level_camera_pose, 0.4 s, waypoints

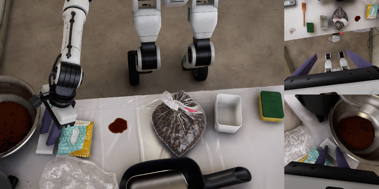R -284 940 420, -38 89 -25, -54 0 84, 35. L 208 600 698, 0 100 0, -100 0 -8, 128. Camera 958, 0 86 52, 100 0 0
R429735355462589475446500584035 L552650424500600500400500492128

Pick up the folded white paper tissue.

R429736355462589476446500584026
